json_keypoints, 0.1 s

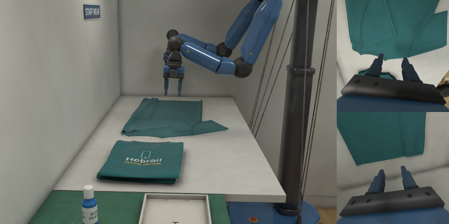R 572 -312 187, 5 0 -100, 100 0 5, 45. L 515 256 187, 5 0 -100, -100 0 -5, 51. Base. Camera 390 1894 559, 8 -96 -27, -100 -9 0
{"right": {"points": [566.2, -311.0, 307.3, 539.8, -311.5, 185.8, 604.8, -311.6, 189.1]}, "left": {"points": [509.1, 255.5, 307.1, 479.8, 255.5, 185.4, 551.0, 255.5, 189.1]}, "base": [0.0, 0.0, 0.000]}

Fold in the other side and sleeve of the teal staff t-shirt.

{"right": {"points": [537.8, -310.8, 294.3, 510.1, -310.5, 173.1, 575.1, -310.6, 175.7]}, "left": {"points": [469.6, 245.5, 294.8, 439.1, 245.7, 173.4, 510.4, 245.7, 176.4]}}
